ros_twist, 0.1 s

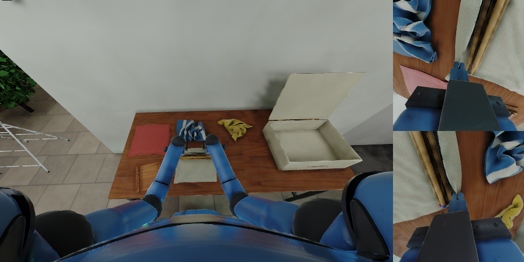R 544 -103 59, 29 0 -96, 96 0 29, 2. L 544 79 60, 30 0 -96, -96 0 -30, 2. Base. Camera 104 -3 874, 60 -2 -80, -4 -100 0

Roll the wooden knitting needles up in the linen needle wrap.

right_twist: {linear: {x: -0.063, y: -0.001, z: 0.007}, angular: {x: 0.00, y: -0.37, z: 0.00}}
right_gripper: {position: 0.000}
left_twist: {linear: {x: -0.049, y: -0.002, z: 0.005}, angular: {x: -0.03, y: -0.38, z: 0.00}}
left_gripper: {position: 0.001}
cmd_vel: {linear: {x: 0.000, y: 0.000}, angular: {z: 0.00}}
